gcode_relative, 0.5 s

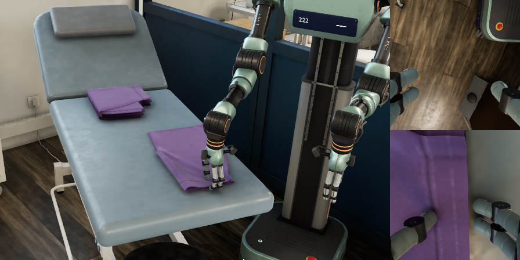R 526 -205 19, -4 -5 -100, 59 80 -7, 40, tips 0 -29 145, 12 28 146, -12 28 146. L 504 208 126, -14 -1 -99, -99 0 14, 80, tips 0 49 145, 12 -48 147, -12 -48 147. Base. Camera 1848 420 913, -80 -42 -43, -49 87 5

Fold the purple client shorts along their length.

T1 G91 G1 X-1.2 Y-1.5 Z-3.0 A-0.2 B0.2 C0.0 S32.2
T1 M100 (thumb) 0.0 3.6 -0.1
T1 M100 (index) 0.0 -4.2 0.1
T1 M100 (middle) 0.0 -4.3 -0.2
T2 G91 G1 X0.0 Y0.0 Z0.0 A0.0 B0.0 C0.0 S80.3
